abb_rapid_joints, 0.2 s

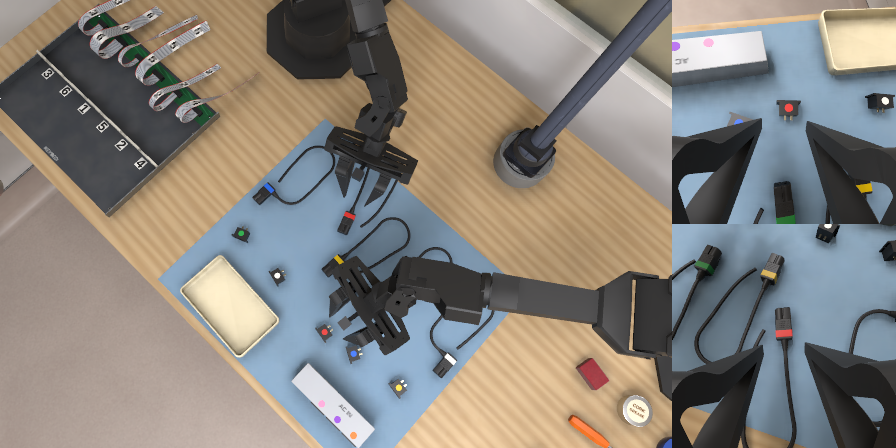R joints 67 1 130 140 -35 78, 270 -170 903, 47 16 -87, 33 -94 0, 37. L joints 58 48 51 160 -60 51, 451 -36 907, 45 -16 -88, -25 -97 5, 40. Camera 521 10 1817, -20 -18 -96, -69 73 0
T_ROB_R: MoveAbsJ [66.7,1.1,129.9,140.3,-35.0,77.6], vmax, fine, tool0;
T_ROB_R: g_MoveTo 37.3;
T_ROB_L: MoveAbsJ [57.7,48.4,50.7,159.8,-59.5,51.1], vmax, fine, tool0;
T_ROB_L: g_MoveTo 40.0;

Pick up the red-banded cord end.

T_ROB_R: MoveAbsJ [66.3,1.1,129.8,140.3,-34.4,77.6], vmax, fine, tool0;
T_ROB_L: MoveAbsJ [57.7,49.8,48.0,160.3,-61.1,50.7], vmax, fine, tool0;
T_ROB_L: g_MoveTo 40.1;
